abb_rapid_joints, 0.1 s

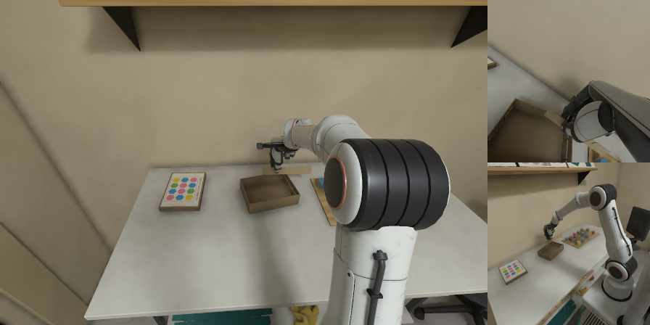R joints 4 18 99 -1 26 -15, 742 -22 130, 7 -1 -100, 100 -1 7, 0, tips 21 58 176, 33 77 178, 9 76 177, -14 60 80, -31 59 72. Torso joints 418. Base. Camera 29 152 699, 80 -4 -60, -5 -100 0
MoveAbsJ [4.3,18.2,98.6,-0.7,25.8,-15.3], vmax, fine, tool0;
g_MoveTo 0.0;
Set_thumb [21.5,57.7,176.2];
Set_index [33.1,77.2,178.0];
Set_middle [9.3,76.3,177.4];
Set_ring [-14.1,60.2,79.9];
Set_little [-31.0,59.4,72.3];
Set_torso [418.3];
Set_base [0.0,0.0,0.0];

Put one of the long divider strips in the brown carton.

MoveAbsJ [-1.1,17.2,100.6,-9.1,24.7,-2.8], vmax, fine, tool0;
Set_thumb [22.4,65.7,173.6];
Set_index [32.2,73.0,176.6];
Set_middle [8.8,72.9,175.9];
Set_ring [-14.3,60.6,79.8];
Set_little [-30.4,59.3,72.1];
Set_base [-0.2,-0.2,0.0];
